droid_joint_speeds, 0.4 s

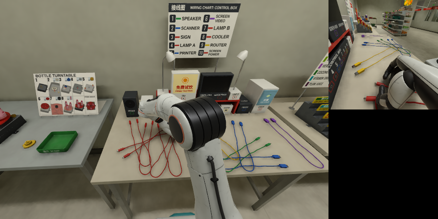R joints -23 25 100 -72 97 145, 611 21 14, 41 -28 -87, -56 -83 0, 11, tips 24 44 154, 25 90 156, 9 62 106, -14 57 94, -30 56 85. Torso joints 341. Base. Head -3 37. Camera 28 153 622, 80 -4 -60, -5 -100 0

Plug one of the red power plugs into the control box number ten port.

[0.01, -0.02, 0.06, -0.01, -0.05, 0.05, 0.92, 0.000, 0.000, 0.000, 0.000, 0.000, 0.000, 0.000, 0.000, 0.000, 0.000, 0.000, 0.000, 0.000, 0.000, 0.000, 0.000, 0.000, 0.000, 0.000, 0.00, 0.00]
